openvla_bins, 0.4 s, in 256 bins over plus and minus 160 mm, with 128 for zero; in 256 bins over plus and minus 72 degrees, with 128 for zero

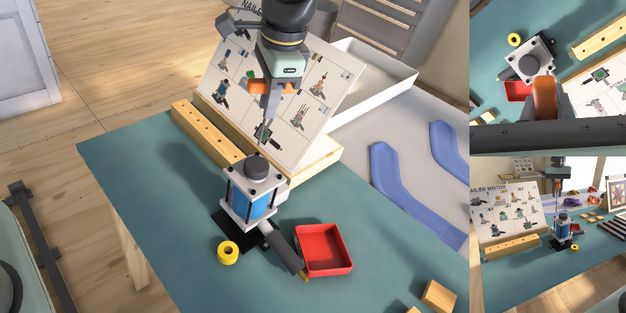R 58 -88 586, -9 70 71, -18 -71 68, 19. Camera 1474, 9 -70 -71

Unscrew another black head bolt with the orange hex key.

127 137 117 120 188 188 0
